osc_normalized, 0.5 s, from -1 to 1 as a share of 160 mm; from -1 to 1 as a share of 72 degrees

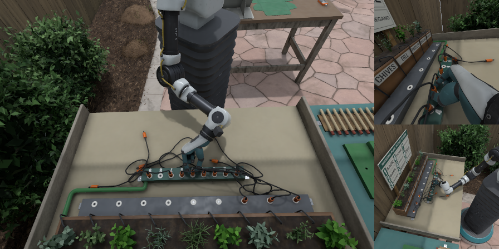R 375 -544 60, 46 -55 -70, -77 -64 0, 3, tips 15 33 124, 16 58 126, 7 45 64, -10 43 57, -22 42 52. Base. Camera 553 -738 758, -39 41 -83, 76 64 -4

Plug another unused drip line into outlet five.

[0.002, 0.000, -0.037, -0.001, -0.002, 0.000, 1.00, 0.007, 0.047, -0.015, 0.011, -0.036, -0.013, 0.000, 0.000, -0.006, 0.000, 0.000, 0.000, 0.000, 0.000, 0.000, 0.000, 0.000, 0.000]
